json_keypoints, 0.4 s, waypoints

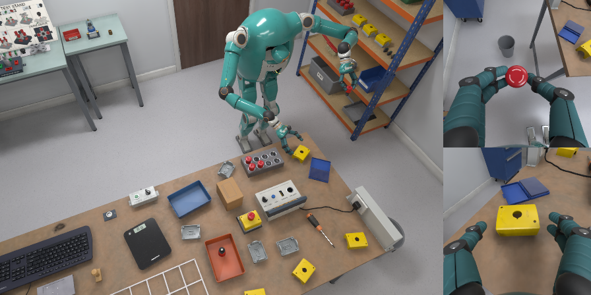R 679 -149 63, 75 43 -50, 49 -87 -1, 104, tips 0 -61 146, 12 60 146, -12 60 146. L 526 279 227, 69 -8 -72, -11 -99 0, 27, tips 0 22 145, 12 -22 146, -12 -21 146. Base. Camera 1512 -1000 1564, -54 24 -81, 40 91 1
{"right": {"points": [588.3, -199.9, 122.6, 648.2, -94.5, 63.0, 709.2, -202.7, 62.3], "thumb": [0.0, -61.3, 145.9], "index": [11.5, 60.0, 146.4], "middle": [-11.5, 60.0, 146.4]}, "left": {"points": [443.6, 288.4, 313.4, 523.8, 256.1, 227.0, 528.8, 302.5, 226.8], "thumb": [0.0, 21.9, 145.1], "index": [11.5, -22.5, 146.3], "middle": [-11.5, -21.3, 146.3]}, "base": [0.0, 0.0, 0.000]}

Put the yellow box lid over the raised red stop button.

{"right": {"points": [604.9, -191.9, 86.5, 664.8, -86.4, 27.0, 725.8, -194.8, 26.3], "thumb": [0.0, -61.1, 145.8], "index": [11.5, 60.2, 146.2], "middle": [-11.5, 60.2, 146.2]}, "left": {"points": [443.7, 289.3, 313.4, 524.7, 263.2, 227.3, 528.3, 295.2, 227.1], "thumb": [0.0, 7.4, 140.3], "index": [11.5, -9.6, 142.6], "middle": [-11.5, -10.4, 143.2]}, "base": [-0.2, 0.3, 0.000]}
